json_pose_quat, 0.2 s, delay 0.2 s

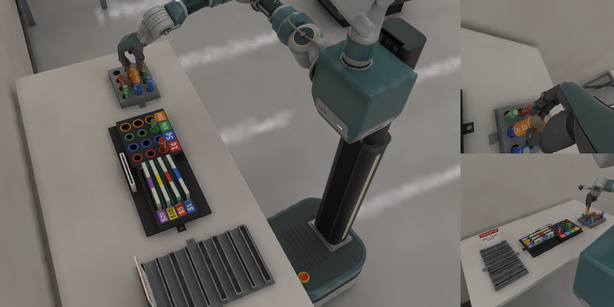R 456 -556 164, 1 -2 -100, 64 -77 2, 17, tips 15 30 124, 24 63 125, 6 62 125, -10 41 57, -22 41 51. Base. Camera 784 588 1179, -32 -52 -79, -86 51 1
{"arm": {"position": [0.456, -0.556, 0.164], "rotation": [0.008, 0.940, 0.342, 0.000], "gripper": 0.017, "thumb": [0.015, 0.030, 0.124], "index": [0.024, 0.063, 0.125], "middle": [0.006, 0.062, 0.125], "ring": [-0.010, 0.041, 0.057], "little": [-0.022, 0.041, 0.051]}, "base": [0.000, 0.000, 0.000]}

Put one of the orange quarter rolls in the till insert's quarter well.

{"arm": {"position": [0.469, -0.458, 0.142], "rotation": [0.002, 0.940, 0.342, 0.000], "gripper": 0.003, "thumb": [0.016, 0.044, 0.120], "index": [0.022, 0.056, 0.123], "middle": [0.006, 0.055, 0.122], "ring": [-0.010, 0.043, 0.056], "little": [-0.022, 0.042, 0.051]}}
